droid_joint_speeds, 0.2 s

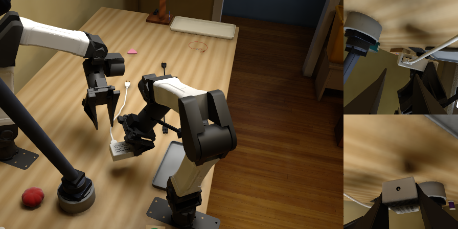R joints 45 -18 131 57 55 -88, 180 -97 80, -30 50 -81, -73 -67 -15, 45. L joints 42 11 103 75 30 -94, 193 14 121, -64 -59 -50, 72 -69 -11, 44. Camera -470 -425 833, 72 24 -65, 36 -93 5

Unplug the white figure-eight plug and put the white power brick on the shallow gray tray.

[0.04, 0.05, -0.20, 0.08, -0.08, -0.18, 0.54, 0.06, 0.01, 0.00, -0.03, -0.02, -0.01, 0.41]
